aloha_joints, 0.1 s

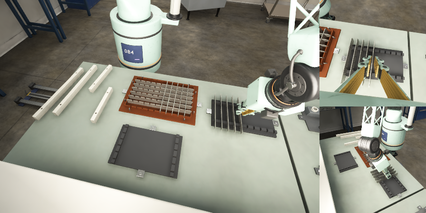R joints -46 51 98 23 51 28, 453 582 53, -43 0 -91, 1 100 0, 13. Torso joints 198. Camera 909 310 581, -60 -10 -79, -20 98 3
[-0.797, 0.890, 1.716, 0.407, 0.891, 0.490, 0.07, 0.198]

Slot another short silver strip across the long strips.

[-0.797, 0.890, 1.716, 0.407, 0.891, 0.490, 0.00, 0.198]
